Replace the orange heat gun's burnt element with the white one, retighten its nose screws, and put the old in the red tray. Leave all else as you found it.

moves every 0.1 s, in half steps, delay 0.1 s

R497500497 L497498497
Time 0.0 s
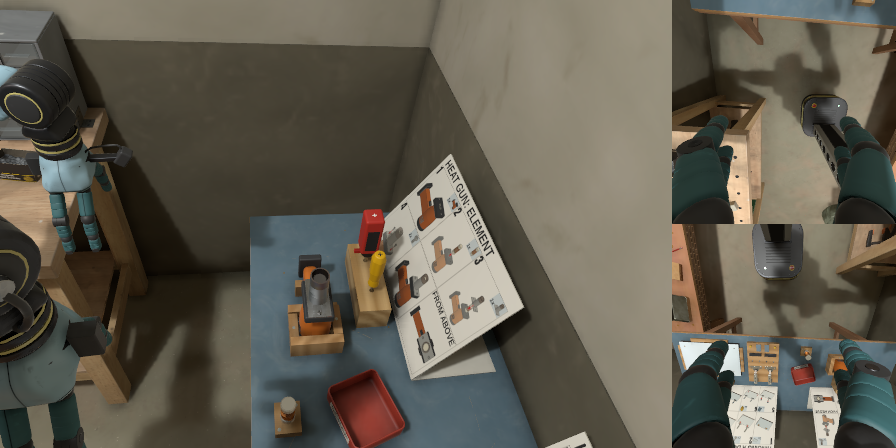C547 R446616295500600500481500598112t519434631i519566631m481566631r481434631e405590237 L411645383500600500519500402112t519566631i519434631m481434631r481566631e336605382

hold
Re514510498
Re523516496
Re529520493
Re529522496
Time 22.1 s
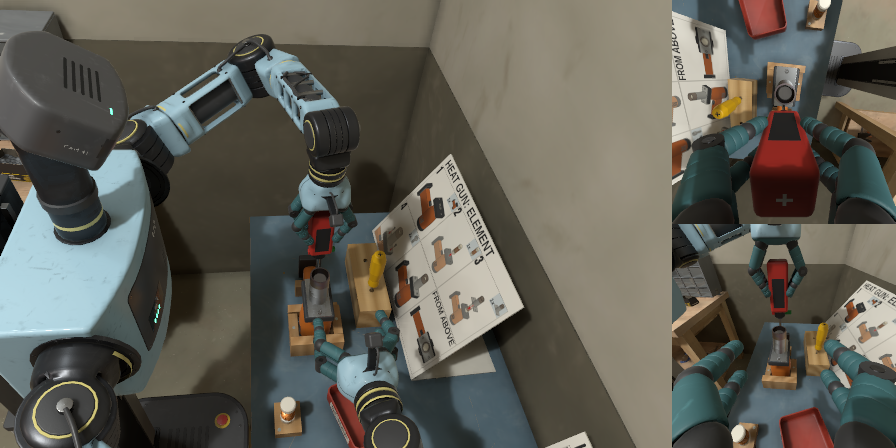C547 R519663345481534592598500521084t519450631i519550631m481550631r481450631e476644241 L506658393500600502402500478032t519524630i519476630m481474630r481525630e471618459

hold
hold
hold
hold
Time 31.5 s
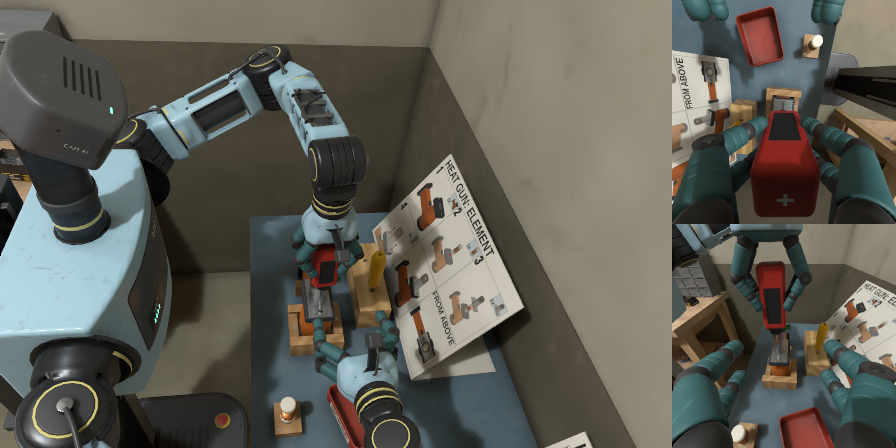C547 R519663345481534592598500521084t519450631i519550631m481550631r481450631e476644240 L508658375500600501402501478032t518524630i519476630m481474630r481526630e480615445

hold
hold
hold
hold
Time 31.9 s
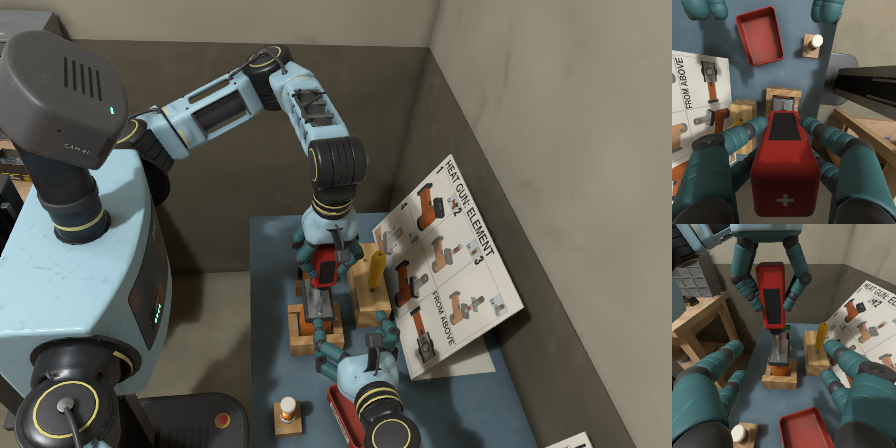C547 R519663345481534592598500521084t519450631i519550631m481550631r481450631e476644240 L508658375500600501402500478032t518524630i519476630m481474630r481526630e480615445

hold
hold
hold
hold
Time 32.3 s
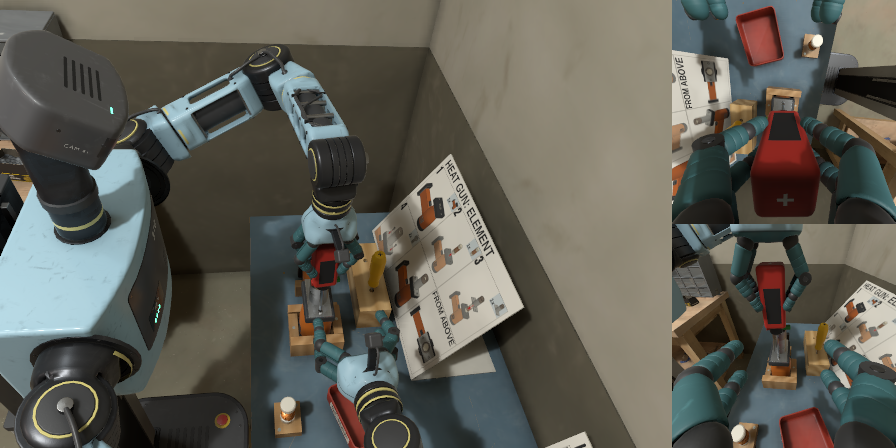C547 R519663345481534592598500521084t519450631i519550631m481550631r481450631e476644240 L508658375500600501402501478032t518524630i519476630m481474630r481526630e480615445

hold
hold
hold
L499484501
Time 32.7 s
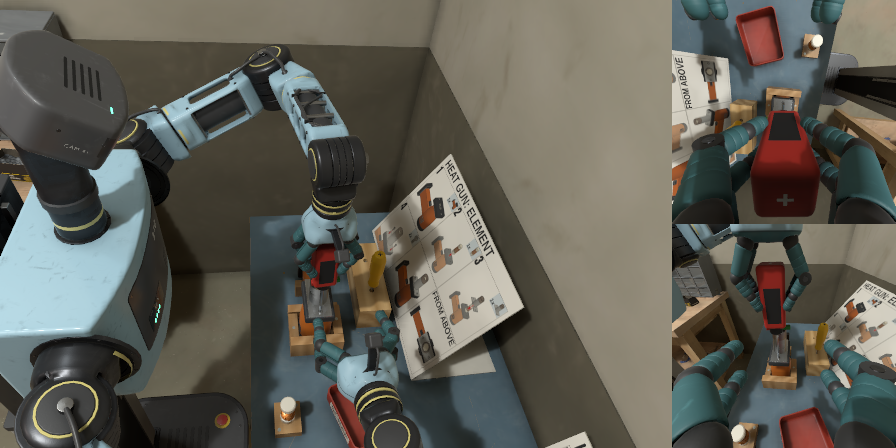C547 R519663345481534592598500521084t519450631i519550631m481550631r481450631e476644240 L508658375500600501402501478032t518524630i519476630m481474630r481526630e480615445

L499458501
L499422501
Rt500505500i500494500m500494500r500506500 L498398504
R494498500497496497500t500511500i500488500m500488500r500512500 L501394513e484456485
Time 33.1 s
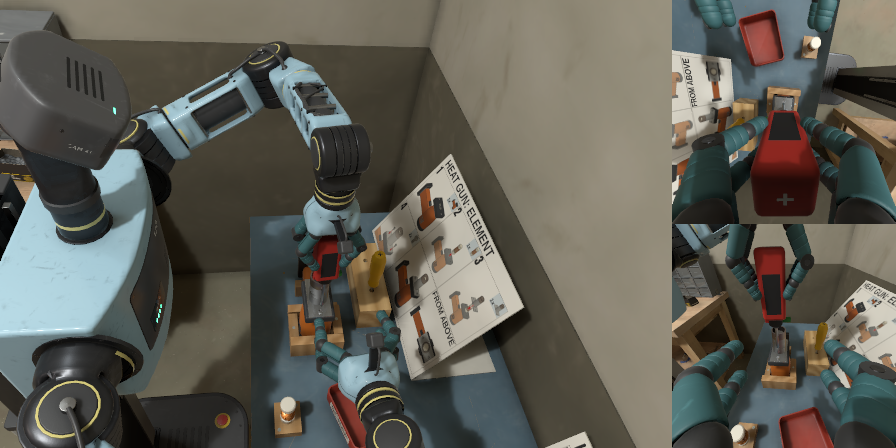C547 R519663346481534592598500521082t519451631i519549631m481549631r481451631e476644240 L509649375500600500402500478032t518524630i519476630m481474630r481526630e479611443

R496500498496490493500t500511500i500488500m500488500r500512500 L507408529500502500500e475452496
R499502499490478482500t500511500i500488500m500488500r500512500 L524436562e469466520
R500504500486466472500t500511500i500489500m500489500r500511500 L540468598500504500500e462480542
R499504499481456464500t500507499i500489499m500489499r500511499 L553506625500504500500e463506560
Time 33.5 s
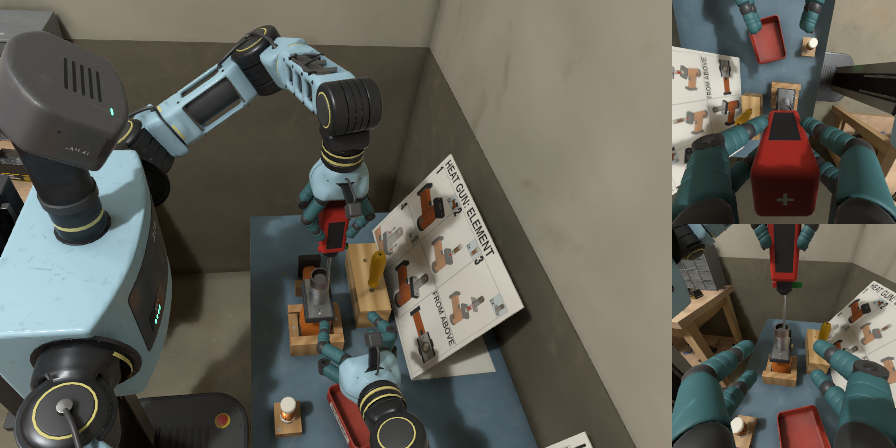C547 R519664345476538589596495528058t519463631i519537631m481537631r481463631e477644241 L511637380500600500402500479032t518524630i519476630m481474630r481526630e476606443

R499504499478448458500t500504500i500496500m500496500r500504500 L558538636500506500500e468526566
R496504496475444455500t500507498i500490498m500490498r500510498 L551574626500506500500e478546565
R496504496476440452500t500516496i500479494m500479494r500522494 L545600610500506500500e484556560
R495504494474440451500t500501500i500501500m500501500r500499500 L546616599500506500500e486560553
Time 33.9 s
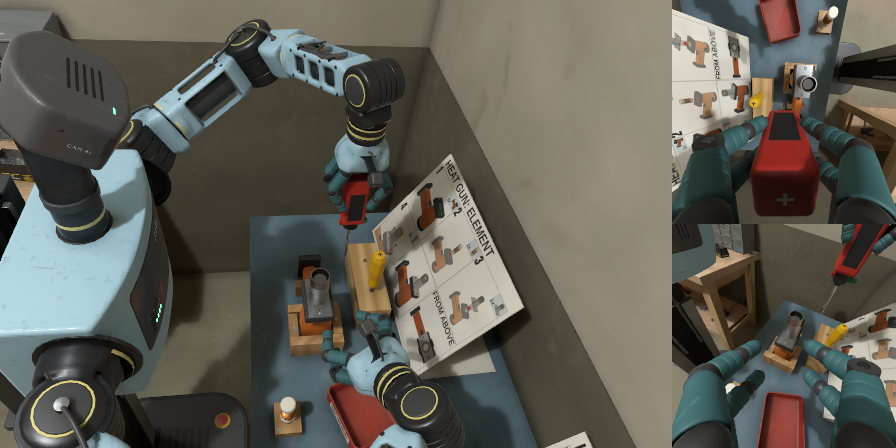C547 R519665344462557573578478558033t519475630i519523629m481523629r481476630e486641249 L521646403499600499402499482032t518524630i519476630m481474630r481526630e470611456

R495504494474440451500t500495502i500507502m500507502 L552614596
R495504494473442452500i500512503m500512503r500488503 L557600596501504501500
R495504494473440452500 L560584591503504500500
R493504493473440452500t500499500 L549570569501504499500
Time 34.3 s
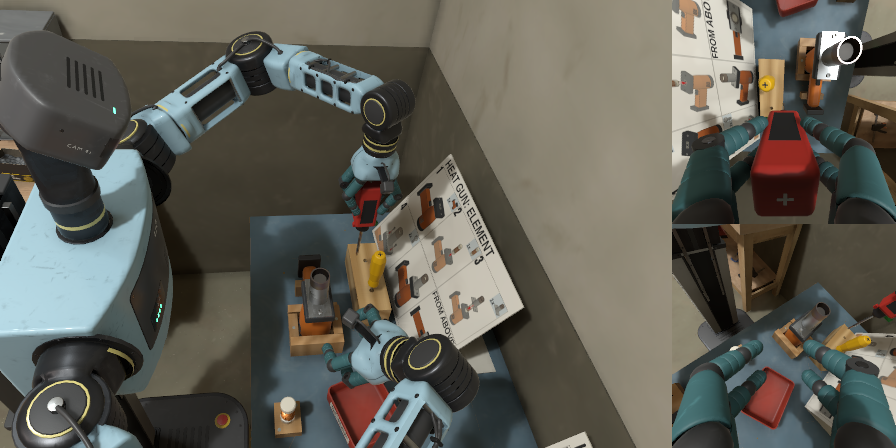C547 R518666343460575553552471580042t519470631i519529631m481529631r481471631e491638254 L529662416498600499401498484032t518524630i519476630m481474630r481526630e469618461

R493504493474440451500e524466538 L530562545
R492506491476442452500e518468532 L514548522
R492506491476442452500e517466533 L504534507
R492506491476442452500 L499520501t500479493m501538480r501462480
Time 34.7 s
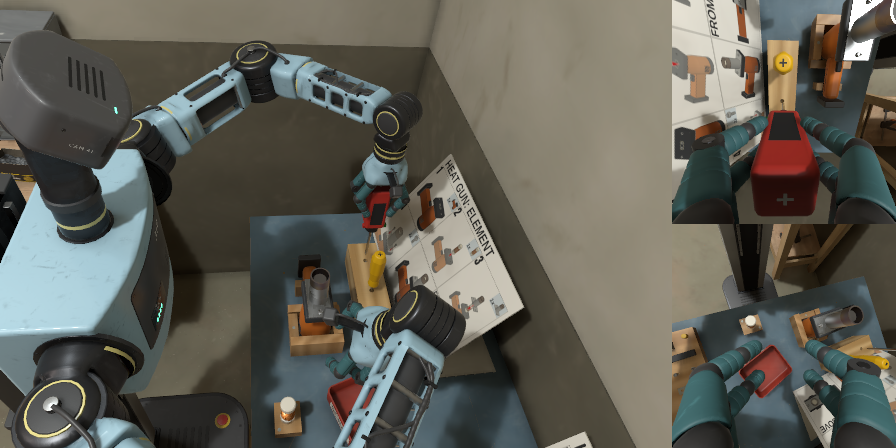C547 R518668341470592526510476596044t519470631i519530631m481530631r481470631e496632261 L535672424499600499401499486032t518524630i519476630m481474630r481526630e469624463

R492506491474442453500 L499512499
R493504493477446456500
R492504494478452461500 L499502499
R493502495483462469500
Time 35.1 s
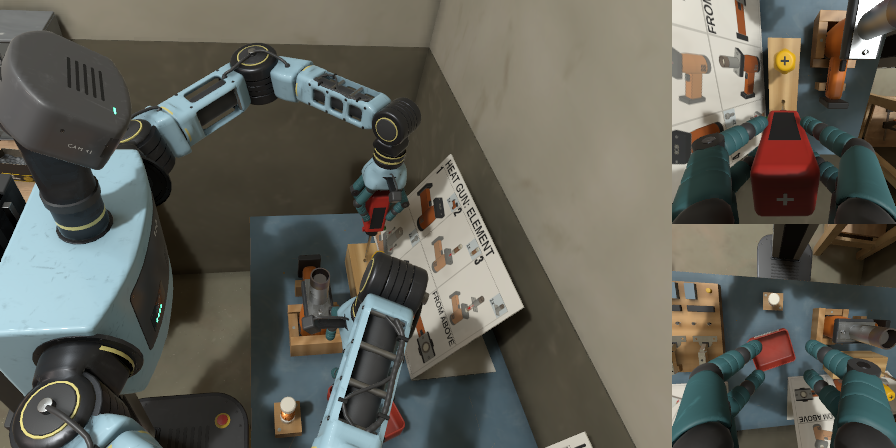C547 R518669339489599507476490597044t519470631i519530631m481530631r481470631e497628265 L535674424499600500401499486032t519524630i519476630m481474630r481526630e469624463

R493502495488472478500 L496498498
R494502497492482485500
R497502497495490491500
R497500497497494494500
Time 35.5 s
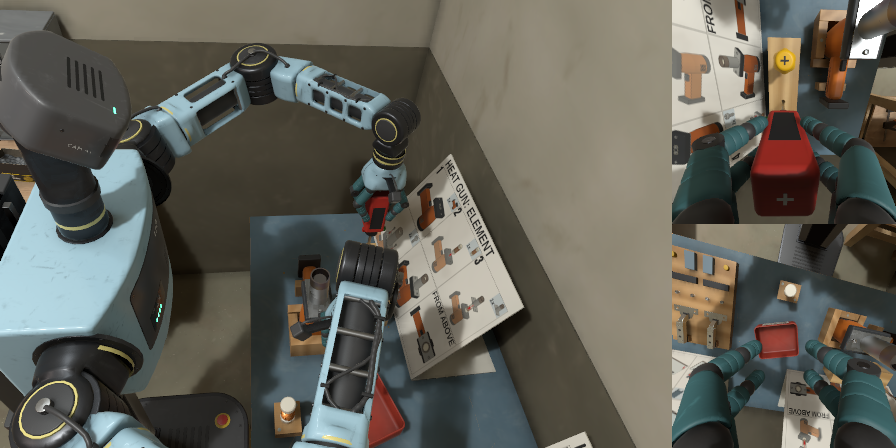C547 R517670339499600500463499593044t519470631i519530631m481530631r481470631e497627266 L535674424499600500401499486032t519524630i519476630m481474630r481526630e469624463

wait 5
L497496497
hold
hold
L499498496
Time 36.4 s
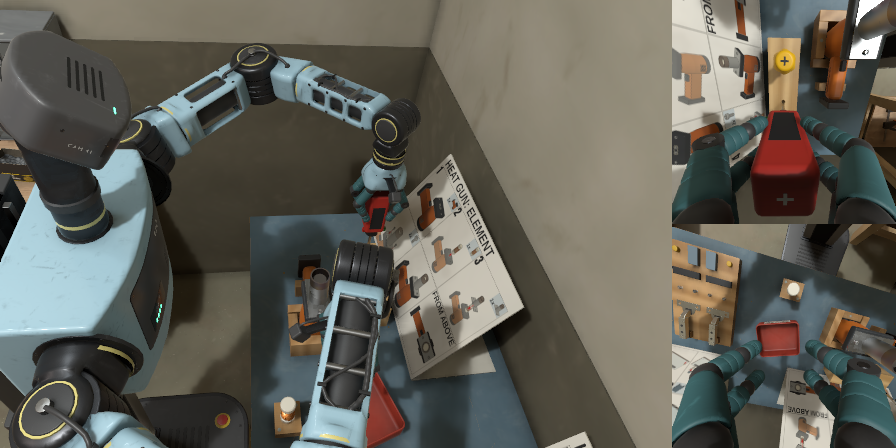C547 R517670338500600500462500592044t519470631i519530631m481530631r481470631e497627265 L535674424499600500401499486032t519524630i519476630m481474630r481526630e469624463

L497498494
L498500491500502500500
L497502494i501534483m501538480r501462480
L497506497i501534483m501538480r501462480
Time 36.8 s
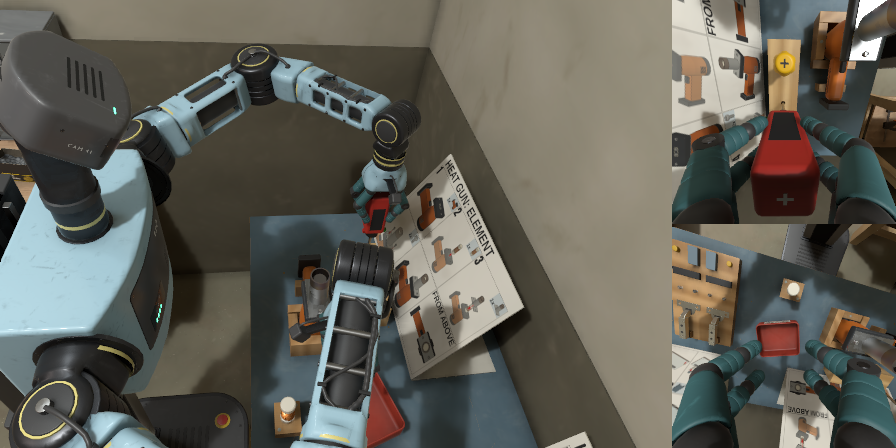C547 R517670338500600500462500592044t519470631i519530631m481530631r481470631e497627265 L535675423499600500401499487032t519524630i519476630m481474630r481526630e470625463

L497510497i501534483m501538480r501462480
L496512498i501534483m501538480r501462480
L496512498i501534483m501538480r501462480
L497508500i501534483m501538480r501462480
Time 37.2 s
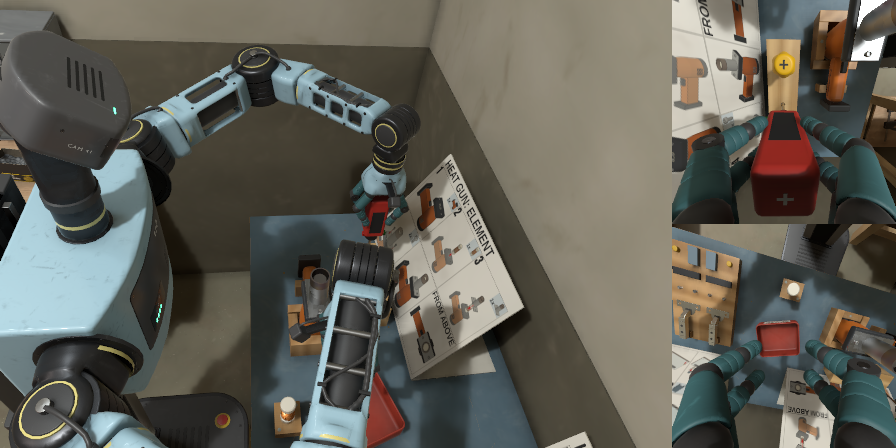C547 R517670338500600500462500592044t519470631i519530631m481530631r481470631e497627265 L535677423499600500401499487032t519524630i519476630m481474630r481526630e470625463

Li501534483m501538480r501462480
Li501534483m501538480r501462480
Li501534483m501538480r501462480
Li501534483m501538480r501462480
Li501534483m501538480r501462480
L497500497i501534483m501538480r501462480
L497516497i501534484m501538480r501462480
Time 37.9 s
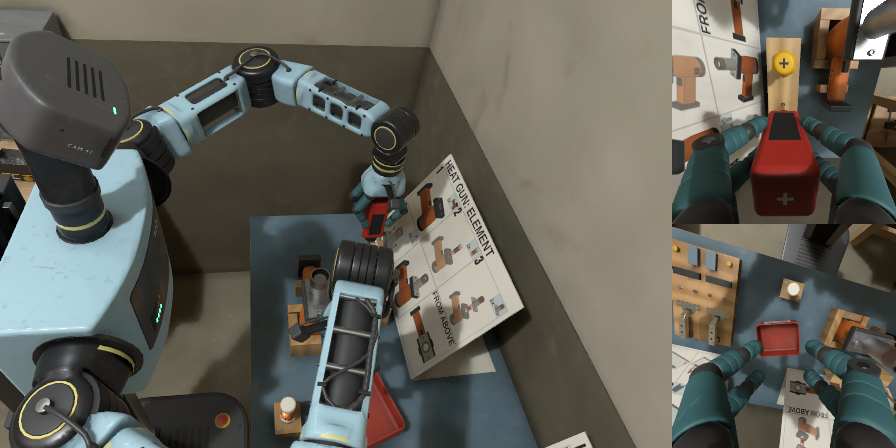C547 R517670338500600500462500592044t519470631i519530631m481530631r481470631e497627265 L535678423499600500401499487032t519524630i519476630m481474630r481526630e470626463

L497534497i501534484m501538480r501462480
L497552500i501535483m501538480r501462480e506518500
L497560500i501535483m501538480r501462480e506520500
L497556500i501534483m501538480r501462480e503514500
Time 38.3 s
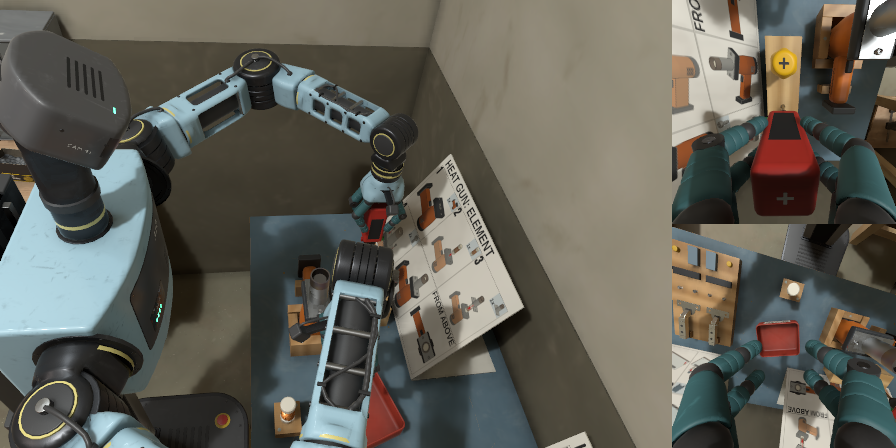C547 R517670338500600500462500592044t519470631i519530631m481530631r481470631e497627265 L535682423499600500401499487032t519524630i519476630m481474630r481526630e470628463

L496550498t499484495i501527489m501530487r501470487e504516499
L496530498t500495499i500510498m500511497r500489497
Lt500501500i500499500m500499500r500501500
Lt500503500i500497500m500497500r500503500
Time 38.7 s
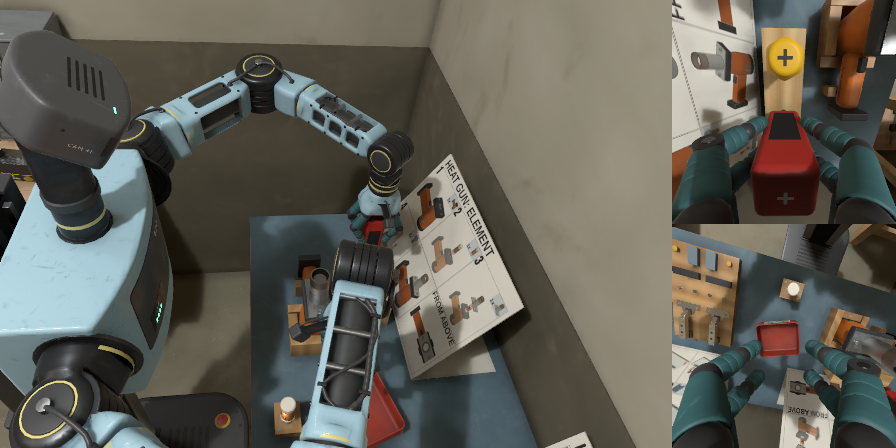C547 R517670339500600500462500592044t519470631i519530631m481530631r481470631e497627265 L535691423499600500401499487033t519525630i519475630m481474630r481526630e471630463

Lt500504500i500496500m500495500r500505500
Lt500508500i500493500m500493500r500507500
L499500499i500493500
Li500495500m500497500r500503500
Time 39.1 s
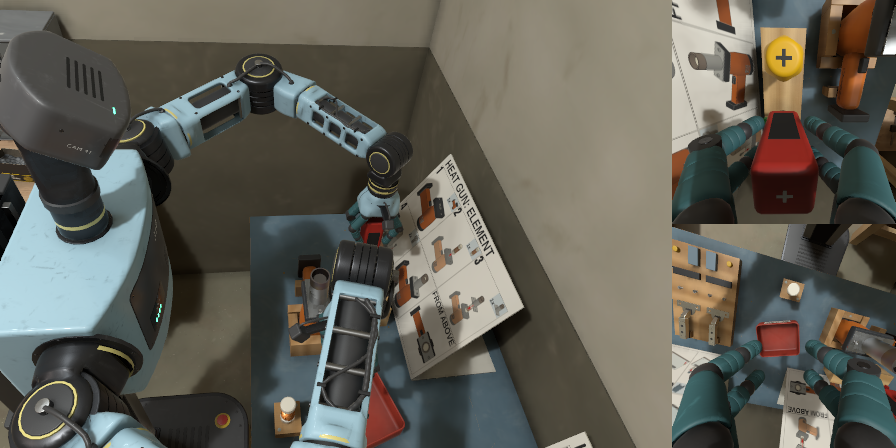C547 R517670338500600500462500592044t519470631i519530631m481530631r481470631e497627265 L535692423499600500401499487042t519530630i519471631m481469630r481531631e470630464

hold
Lt500500501m500500501
L497494500t500505501i500494501m500495501r500505501
L497474500i500494500
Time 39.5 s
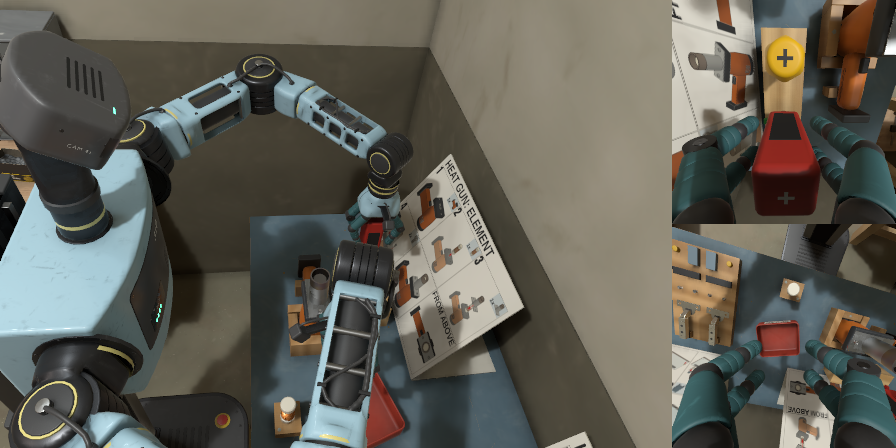C547 R517670338500600500462500592044t519470631i519530631m481530631r481470631e497627265 L535692423499600500401499487053t519535631i519465631m481465631r481534631e471630463

L497444500i500495500m500495500
L497406500r500503500
L496378496500502500500t500494500i500506500m500505500r500495500
L487382482503518500500t500498500i500504500m500504500r500496500
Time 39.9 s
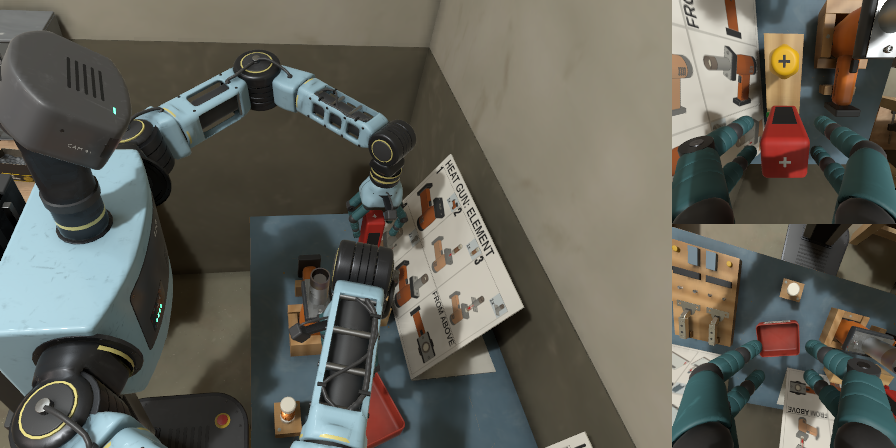C547 R517670338500600500462500592044t519470631i519530631m481530631r481470631e497627265 L535680423499600500401499487060t519538631i519461631m481461631r481538631e470626463

L475402466503536500500t500489498i500518497m500518497r500482497e501460486
L463438450504556499500t500495500i500505500m500505500r500495500e501470489
L455466441503568497500t500495500i500505500m500505500r500495500e502482493
L451488434503576497500t500494499i500508499m500509499r500491499e503492494
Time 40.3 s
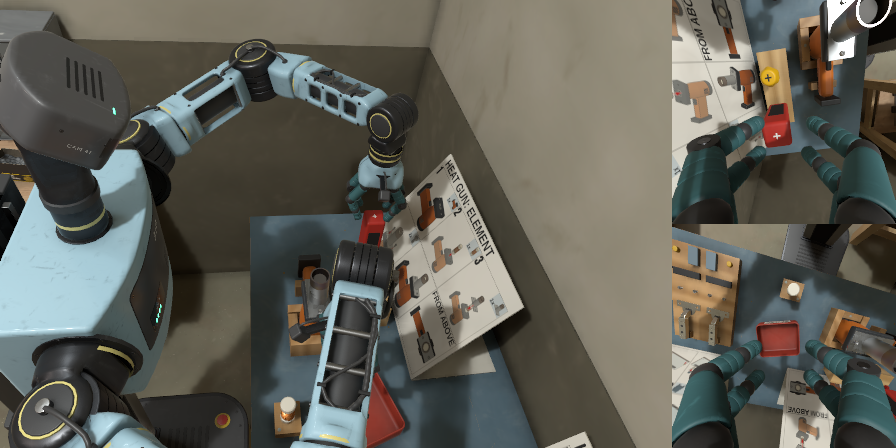C547 R517670338500600500462500592044t519470631i519530631m481530631r481470631e497627265 L531668418500600501400500507042t519530631i519472630m481472630r481528631e470622462

L448496434503580497500t500485497i500522495m500522494r500478494e505494493
R497500500 L448500431503582497500t500499500i500499500m500499500r500501500
L448500431503582497500
L448500431503580497500i500488503
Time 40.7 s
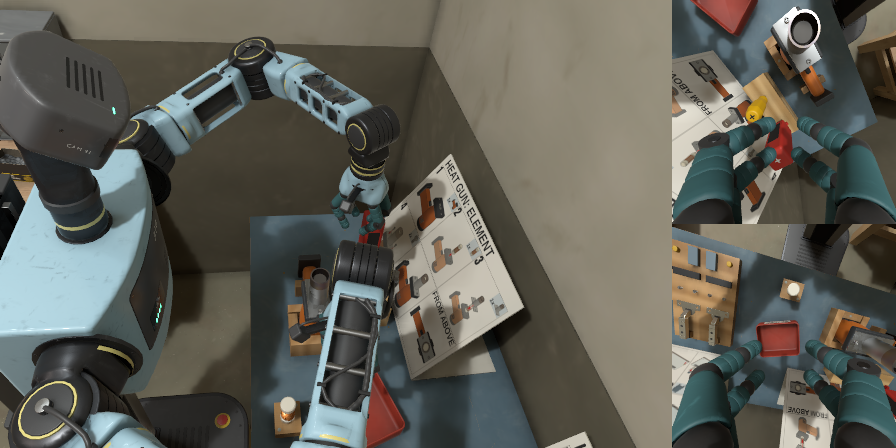C547 R517670338500600500462500592044t519470631i519530631m481530631r481470631e497627265 L524667407503600503413502549025t519523630i519481629m481481629r481518629e470620461

L447500432503580497500
L447500432503580497500
L448502434503580497500e517494480
L450504435503578497500
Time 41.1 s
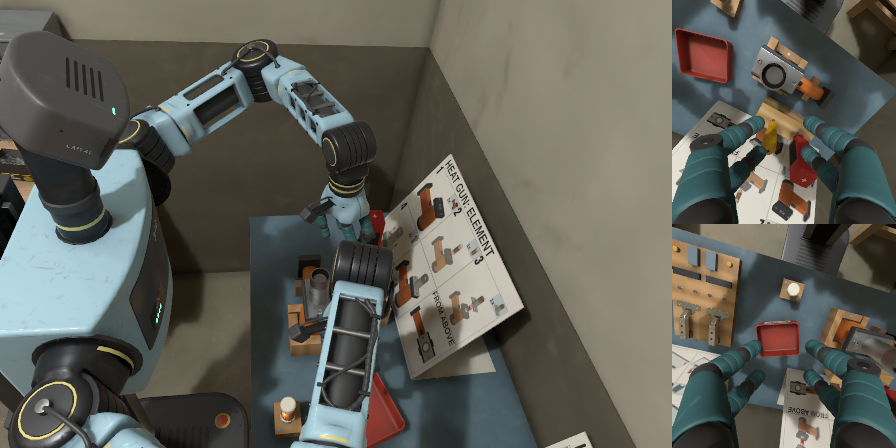C547 R517670338500600500462500592044t519470631i519530631m481530631r481470631e497627265 L515667395507600503448501585039t519528631i519472631m481472631r481528631e472620459

L454508440503572497500
L460520450501560499500
L471530462501544499500
L481534476500528500500
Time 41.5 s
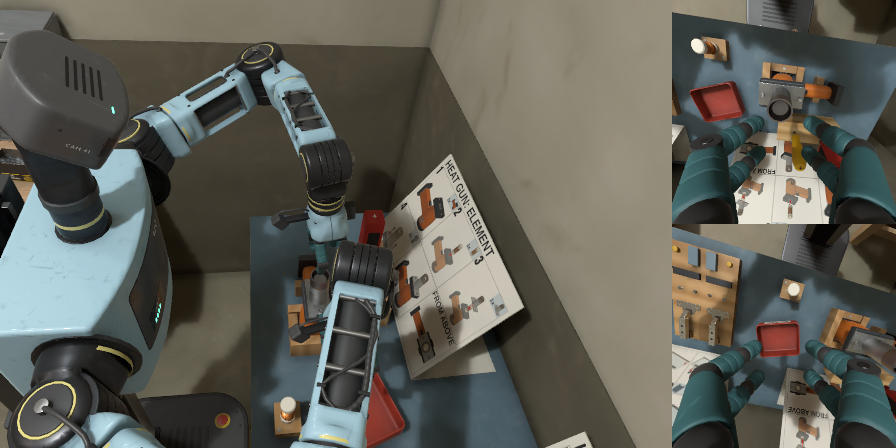C547 R517670338500600500462500592044t519470631i519530631m481530631r481470631e497627265 L509669387509600502479500598039t519528631i519472631m481472631r481528631e474620456

L489530488
L494522497
L496514501
L497508500500500500500
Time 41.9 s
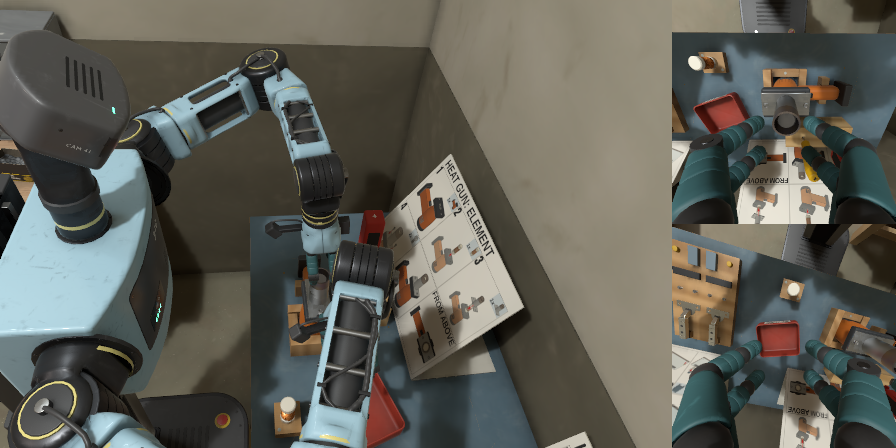C547 R517670338500600500462500592044t519470631i519530631m481530631r481470631e497627265 L507674385509600501487500599040t519528631i519472631m481472631r481528631e476622456

L497504500
hold
hold
hold
hold
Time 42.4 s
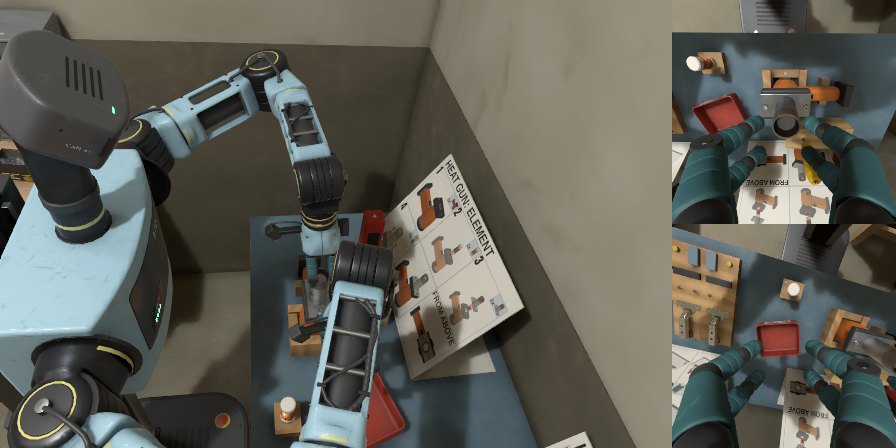C547 R517670338500600500462500592044t519470631i519530631m481530631r481470631e497627265 L507675385509600501487500599040t519528631i519472631m481472631r481528631e476623456

hold
L499500501
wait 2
L497518503500498500500t500498500i500504499m500503500r500497500
L496538504500496500500t500491498i500514496m500513497r500487497
L496550504t500497500i500505499m500504500r500495500
L496550504t500490498i500515496m500515496r500485496
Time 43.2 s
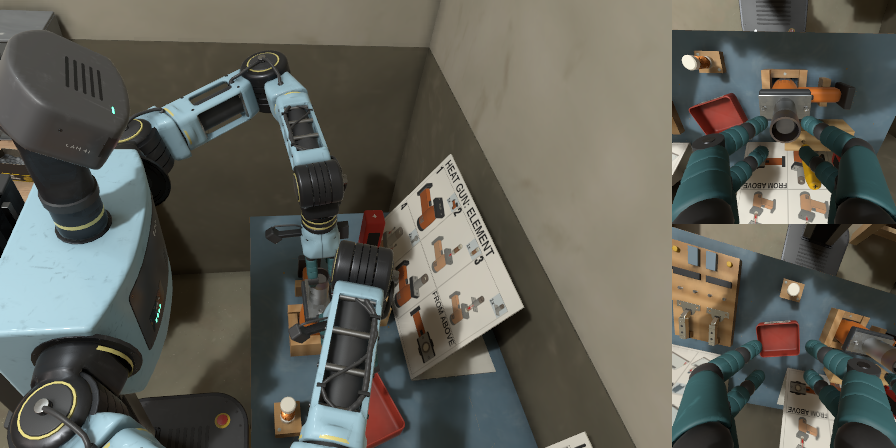C547 R517670338500600500462500592044t519470631i519530631m481530631r481470631e497627265 L507678385509600501486500599028t519523630i519479630m481478630r481522630e476624456

L497534503t500502502i500496502m500497502r500504502
Lt500503501i500495502
L497508500i500491502m500492502r500508502
Lt500495500i500502501m500503501r500497501
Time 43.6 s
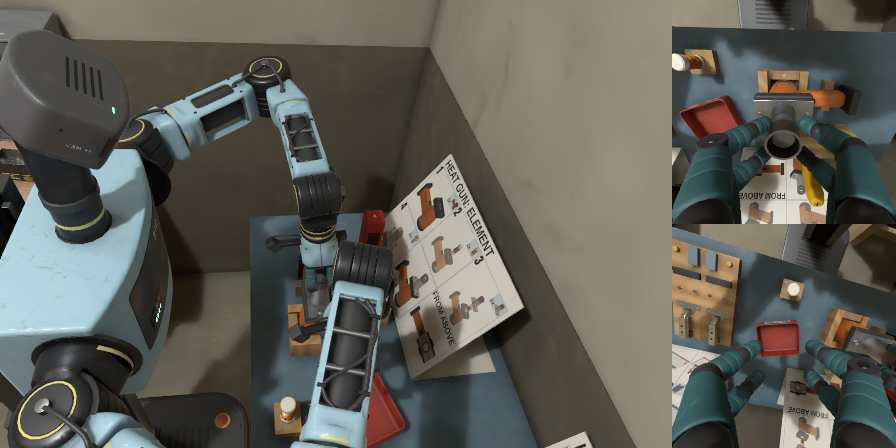C547 R517670338500600500462500592044t519470631i519530631m481530631r481470631e497627265 L507684386508600501486500599029t519523631i519478631m481478631r481522631e476627457

Lt500495500m500505500r500495500
Lt500495500i500504500m500505500
Lt500496500i500505500m500505500r500495500
Lt500497499i500504499m500504499r500495499
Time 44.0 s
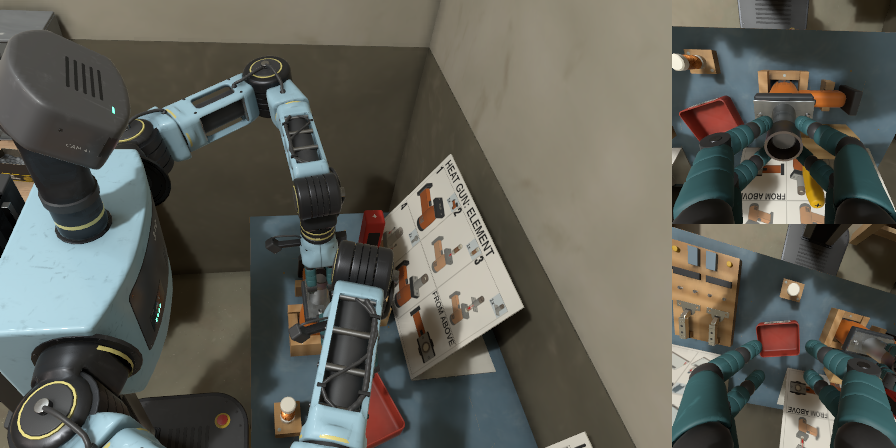C547 R517670338500600500462500592044t519470631i519530631m481530631r481470631e497627265 L507684385508600501486500599021t519518631i519481631m481482631r481518631e476627456

Lt500492497i500513495m500513495r500487495
Lt500492496i500513494m500514494r500486494
Lt499493497i500512495m500512495r500488495
hold
Lt499493498i500512496m500513495r500487495
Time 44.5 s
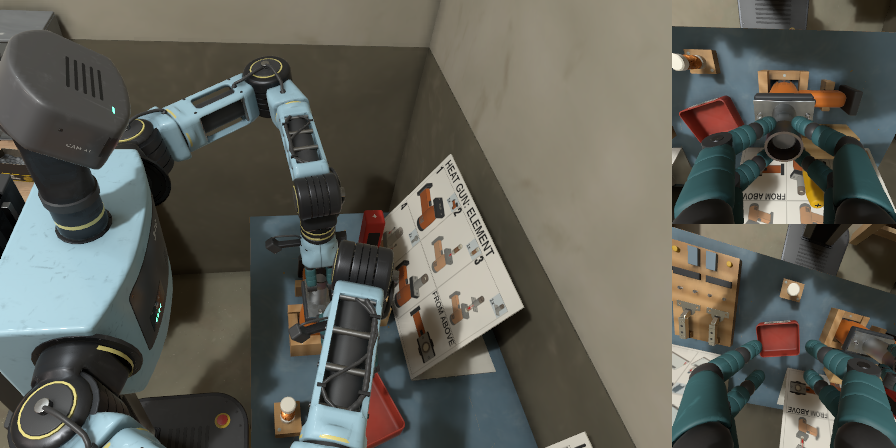C547 R517670338500600500462500592044t519470631i519530631m481530631r481470631e497627265 L507684385508600501486500599015t519515630i519484630m481485630r481515630e476627456

Lt500492498i500513496r500486495
Lt500492497i500513495r500486494
hold
L497496500t500493497i500512495r500487495
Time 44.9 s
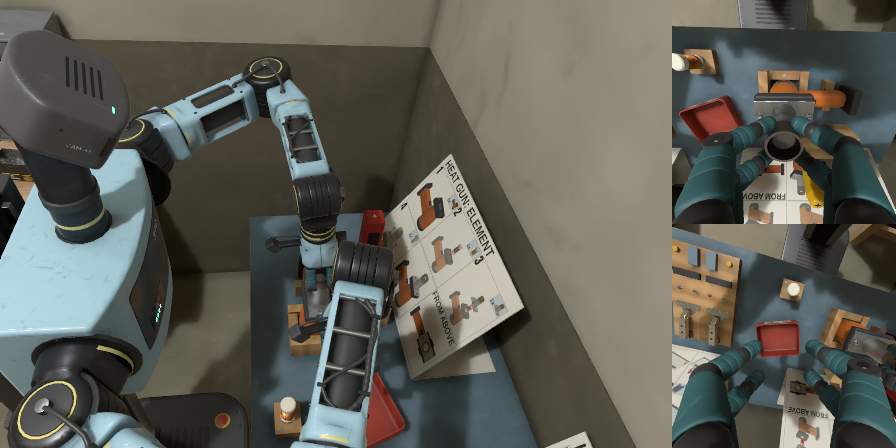C547 R517670338500600500462500592044t519470631i519530631m481530631r481470631e497627265 L507684385509600501486500599014t519515630i519484630m481485630r481515630e476627456

L497494500
L497492500
L497492500
L497492500t499494498i500511496m500512496r500488495
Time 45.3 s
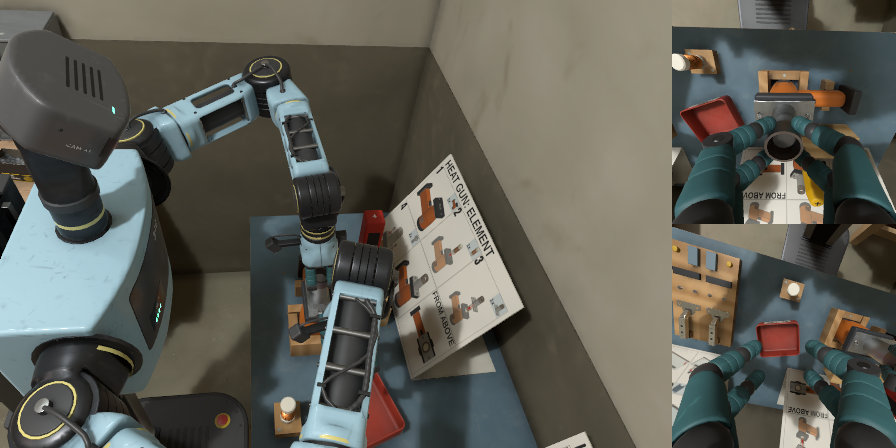C547 R517670338500600500462500592044t519470631i519530631m481530631r481470631e497627265 L507683385509600501486500599014t519515630i519484630m481485630r481515630e476627456

L499490501e499490499
L499490501
L497490500
L497490500t500492497i500513494m500514494r500487494
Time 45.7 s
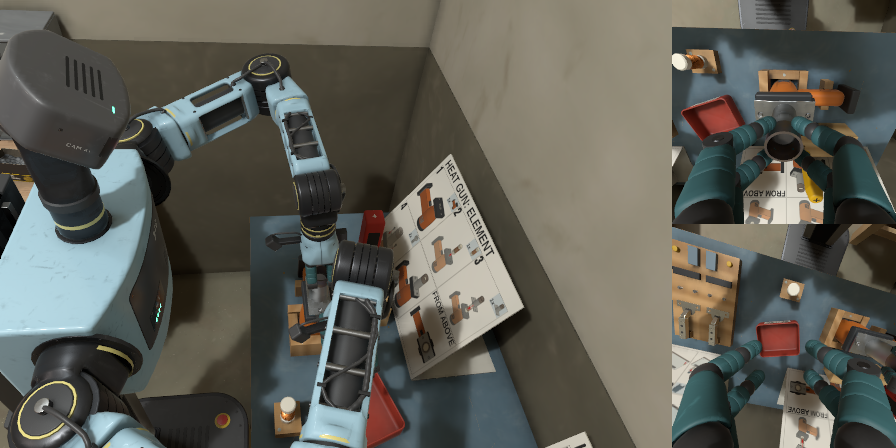C547 R517670338500600500462500592044t519470631i519530631m481530631r481470631e497627265 L507682386508600501486500599015t519515630i519484630m481485630r481515630e476626456

L497488500t500491497i500515494m500516494r500485494
L497478500t500490496i500517492m500518492r500483492
L497460500i500517493
R497500506500496500500 L497440500
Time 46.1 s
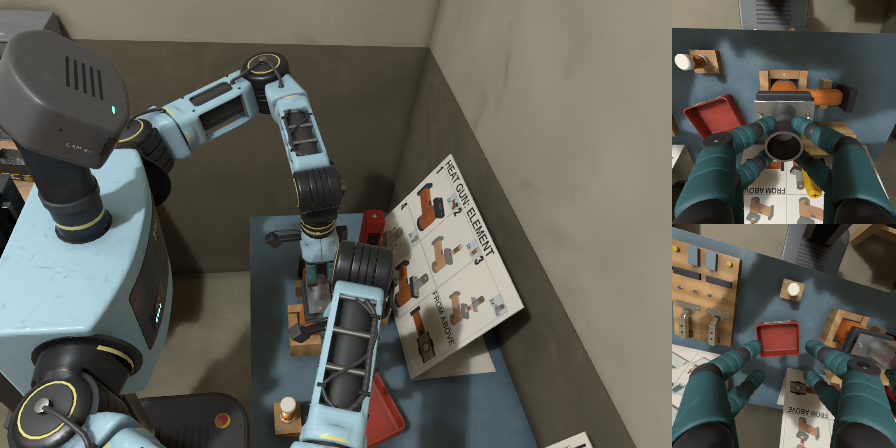C547 R517670338500600500462500592044t519470631i519530631m481530631r481470631e497627265 L507679386509600501486500599014t519515630i519485630m481485630r481515630e475624456

R494500514500488500500 L497424500m500516493r500483493
R490500533499474501500 L497414500
R484502554499454501500 L498412504
R479502575497438500500 L495418521e481468506
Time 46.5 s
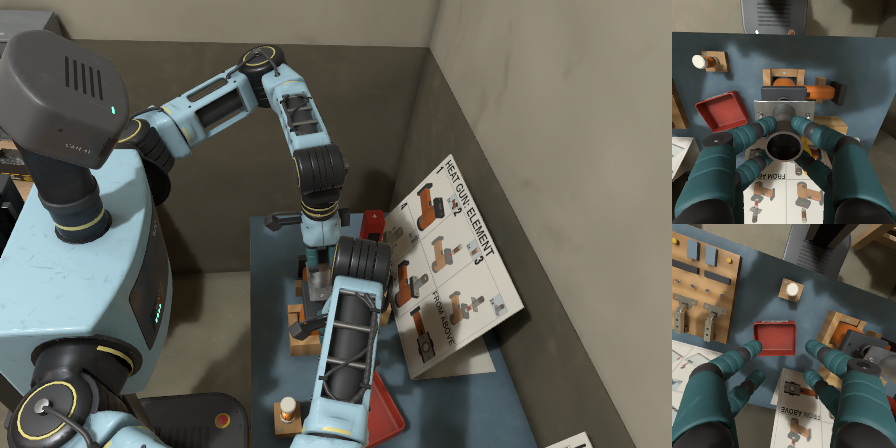C547 R517670341500600500454500589044t519470631i519530631m481530631r481470631e498627267 L507668385509600501486500599014t519515630i519485630m481485630r481515630e475621456

R477504588497426500500e528496582 L492432551
R474504596497422500500e525492591 L486448586
R474504599499418501500 L481466614
R473504602499418501500 L479478632
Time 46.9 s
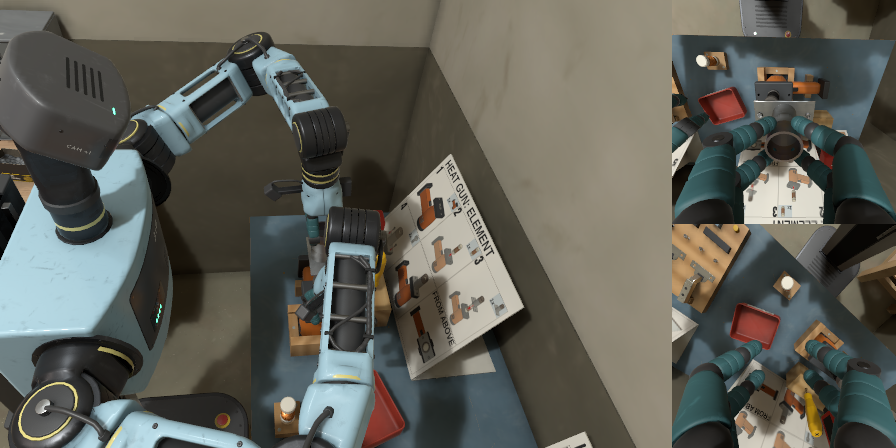C547 R513671357500600497419501559044t519470631i519530631m481530631r481470631e504626283 L506657396509600501486500599014t519515630i519485630m481485630r481515630e467618463

R475504601499418501500 L478484640
R474504599499418501500 L480486642
R474504596499418501500 L478486640
R474504594500420500500 L479486632
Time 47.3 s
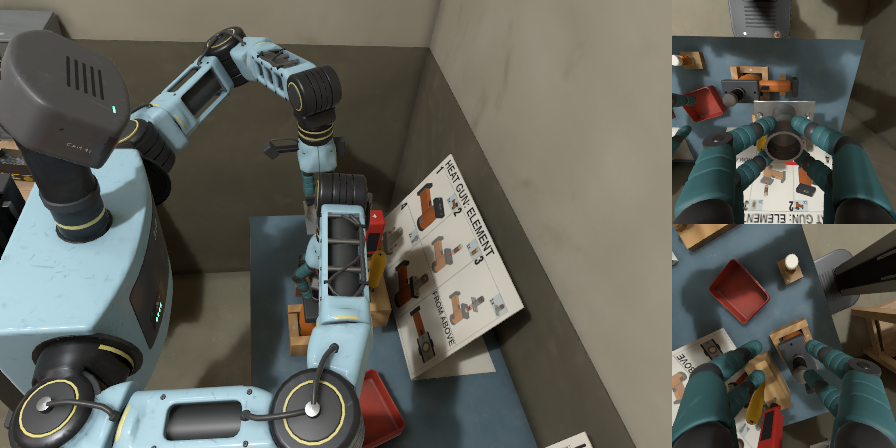C547 R510671371499600495403500523044t519470631i519530631m481530631r481470631e505626296 L503655416509600500486501599014t519515630i519485630m481485630r481515630e456622472

R474506591500422500500e487500593 L481488619e420522537
R479514578500432500500 L484492595
R484528563500444500500 L488494567
R489536542501462499500 L491496541
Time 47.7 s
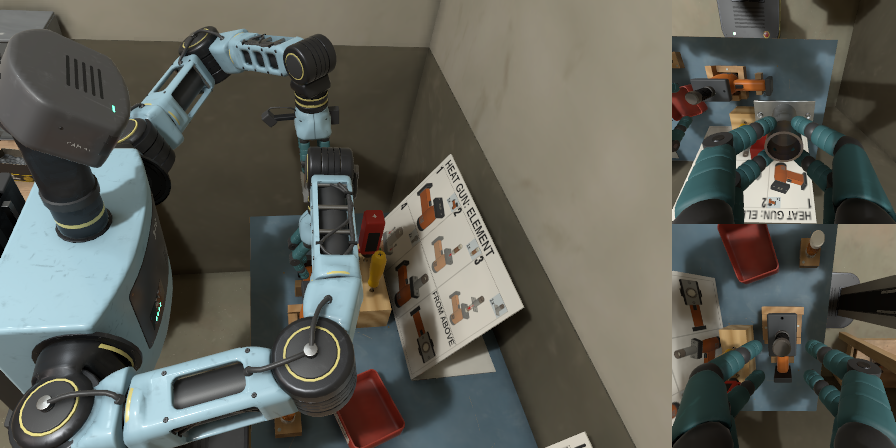C547 R506674387501600494403499478044t519470631i519530631m481530631r481470631e503627314 L501653436509600500486501599014t519515630i519485630m481485630r481515630e441627480

R493536522
R497528506
R497518500
R497512497
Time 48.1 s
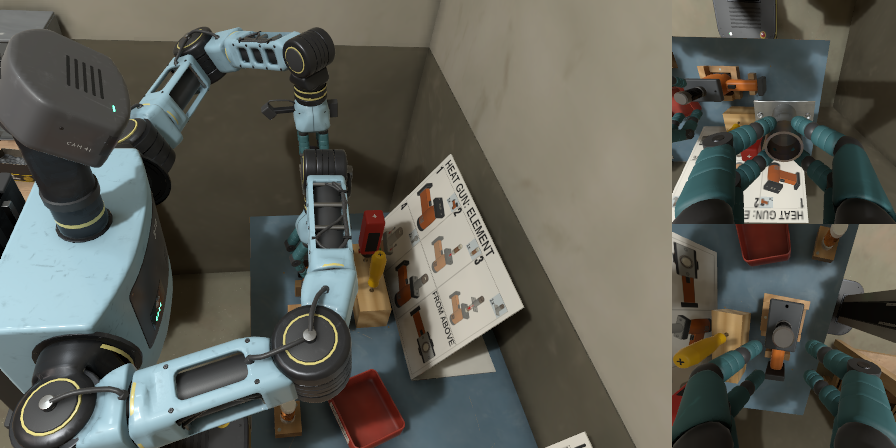C547 R506678390502600495405500469044t519470631i519530631m481530631r481470631e503629317 L500653439508600501486500599014t519515630i519485630m481485630r481515630e439627480

R499506499500500500500
R499504499
hold
hold
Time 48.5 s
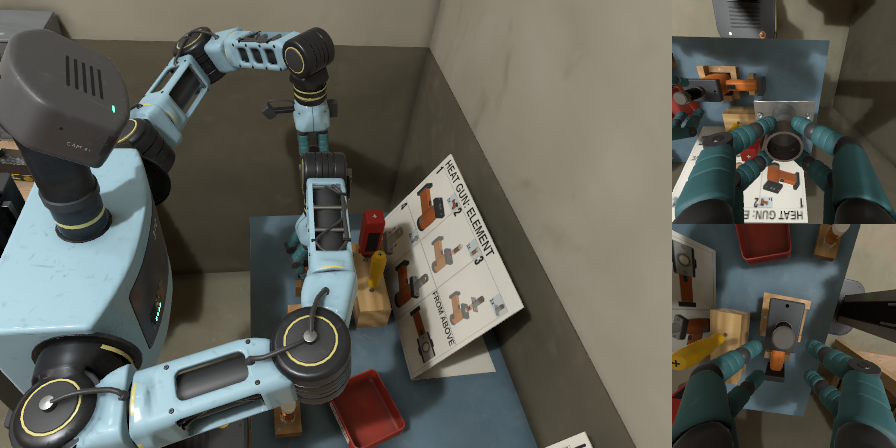C547 R506680390501600495405500469044t519470631i519530631m481530631r481470631e503630317 L500653439508600501486500599014t519515630i519485630m481485630r481515630e439627480

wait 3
R499498496
R497498494 L499496496
hold
hold
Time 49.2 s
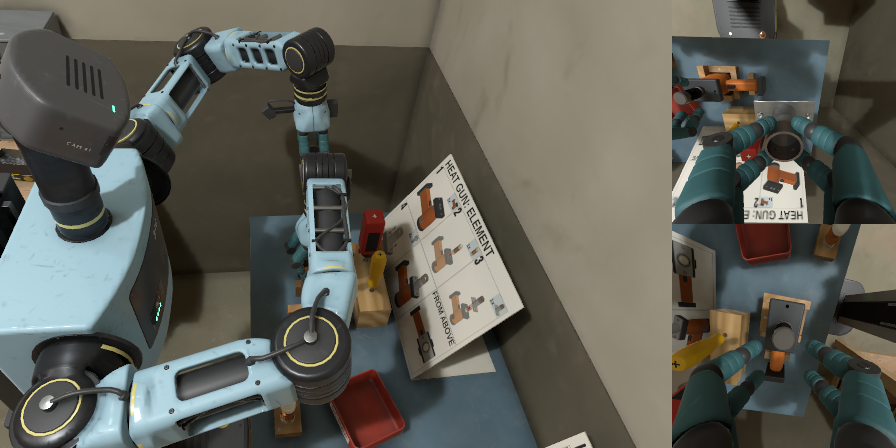C547 R506680390501600495405500469044t519470631i519530631m481530631r481470631e503630317 L500653439508600501486500599014t519515630i519485630m481485630r481515630e439627480

hold
hold
R499524496t500501500r500501500
R500548494t500505499i500493499m500493499r500507499
R500570494t500503500i500497500m500497500r500502500
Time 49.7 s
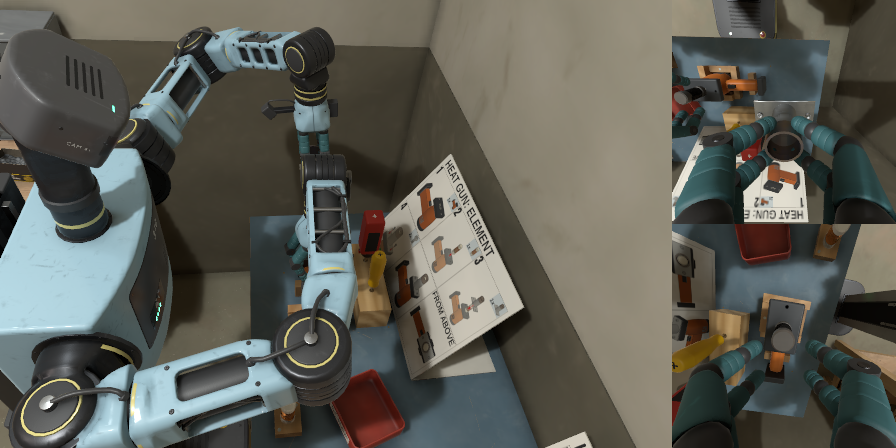C547 R506683390502600494405500469042t519471631i519529631m481529631r481471631e503632316 L500653439508600501486500599014t519515630i519485630m481485630r481515630e439627480

R499576496t500506499i500491499m500491499r500509499
R497572497t500500501i500501500m500501500r500499500e501528499
R497562497t500499500
R497540497 L497498497t499491497
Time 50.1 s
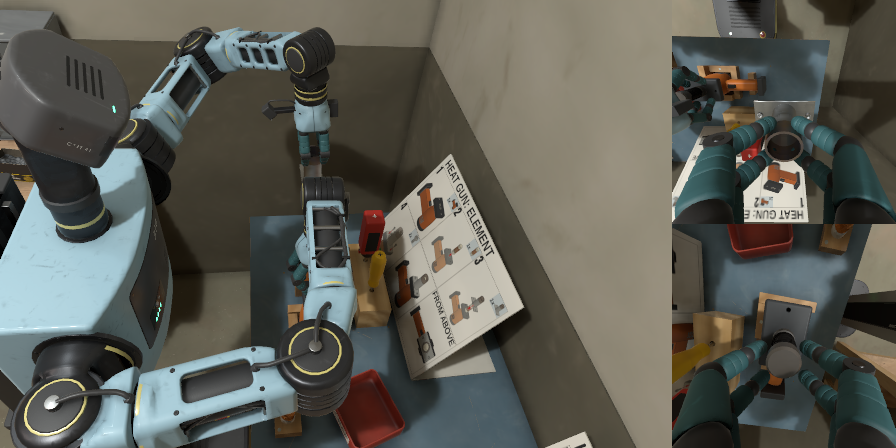C547 R506693390501600494405500469034t519474631i519525630m481525630r481476631e504636316 L500653439508600501486500599014t519515630i519485630m481485630r481515630e439627480

R497522497
hold
Rt500506500i500495500m500495500r500505500
Rt500512500i500489500m500489500r500511500
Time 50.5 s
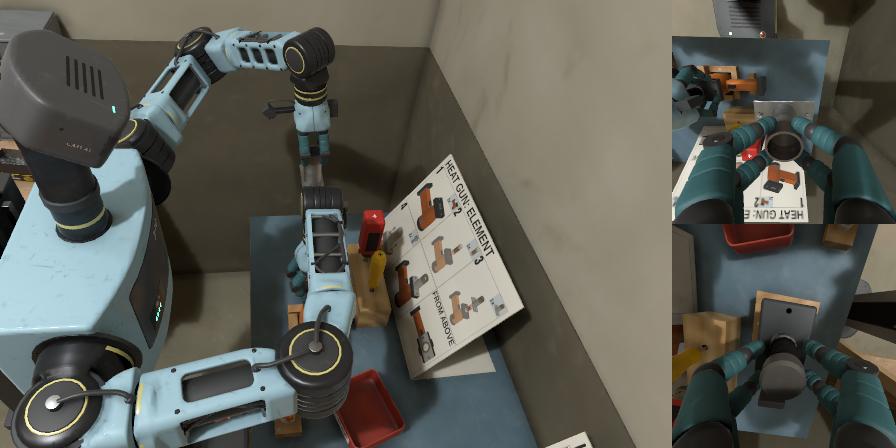C547 R506697390501600495405500469038t519473631i519527631m481527631r481473631e504638316 L500653439508600501486500599014t519515630i519485630m481485630r481515630e439627480

Rr500511500
Rt500503499i500495499m500495499r500505499
Rt500509496i500485494m500486495r500513495
Rt500518491i500472486m500475487r500525487
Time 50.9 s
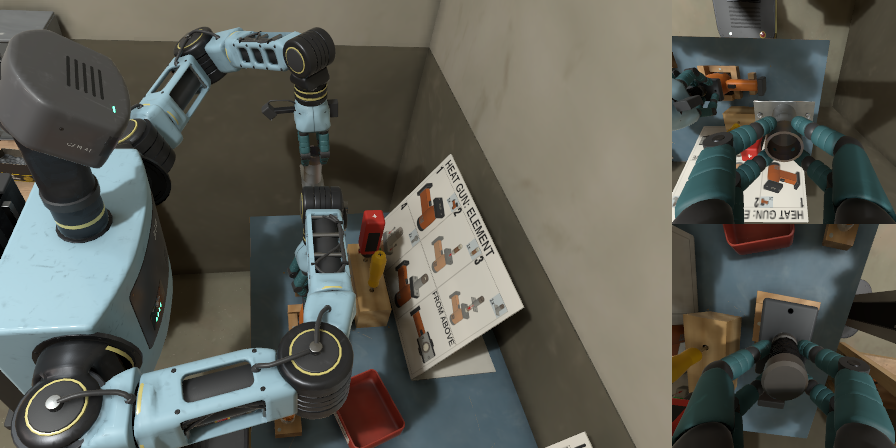C547 R506697390501600495405500469023t519480631i519520631m481516630r481484630e504638316 L500653439508600501486500599014t519515630i519485630m481485630r481515630e439627480

Rt500523488i500466481m500470482r500530482
Ri500466481m500479487r500522486
Rt500525489i500464480m500480488r500521488
Ri500463479 Li500515494r500484493
R497496497501500499500r500521487
hold
